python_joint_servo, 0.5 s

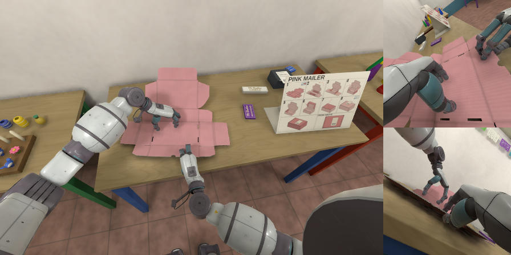R joints 0 28 -51 112 -81 -53 95, 470 -40 807, 77 1 -64, 64 1 77, 0, tips 24 54 151, 33 76 157, 6 74 152. L joints 45 28 -48 88 70 -69 -46, 640 34 829, -1 1 -100, -15 99 1, 72, tips 21 -12 153, 29 -104 155, 6 -104 154. Torso joints 561. Base. Head -9 54. Camera 109 -11 1532, 58 -10 -81, -16 -99 0
right.servo_j([-0.004, 0.492, -0.882, 1.948, -1.413, -0.933, 1.665])
right.gripper.move(0.000)
right.move_thumb(0.024, 0.054, 0.151)
right.move_index(0.033, 0.076, 0.157)
right.move_middle(0.006, 0.074, 0.152)
left.servo_j([0.784, 0.486, -0.832, 1.528, 1.213, -1.197, -0.798])
left.gripper.move(0.072)
left.move_thumb(0.021, -0.012, 0.153)
left.move_index(0.029, -0.104, 0.155)
left.move_middle(0.006, -0.104, 0.154)
torso.move(0.561)
base.move(0.000, 0.000, 0.000)
head.move(-0.163, 0.947)

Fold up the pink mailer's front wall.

right.servo_j([0.000, 0.493, -0.879, 1.951, -1.393, -0.927, 1.650])
right.move_thumb(0.025, 0.074, 0.142)
right.move_index(0.032, 0.063, 0.153)
right.move_middle(0.005, 0.072, 0.149)
left.servo_j([0.758, 0.460, -0.842, 1.451, 1.200, -1.141, -0.860])
